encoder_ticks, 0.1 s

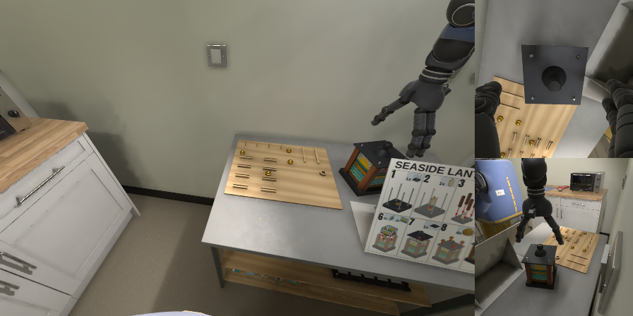R joints 132 37 -132 98 -73 31 -62, 791 -319 245, -2 1 -100, -91 -42 2, 152, tips 0 -92 177, 15 90 179, -15 90 178. Torso joints 590. Base. Camera 135 20 611, 70 24 -68, 32 -95 -1
3552,2469,544,3158,1222,2404,1339,152,0,-92,177,15,90,179,-15,90,178,590,0,0,2048

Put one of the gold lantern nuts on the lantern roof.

3554,2465,544,3157,1223,2407,1341,148,0,-83,176,15,83,178,-15,81,178,590,0,0,2048
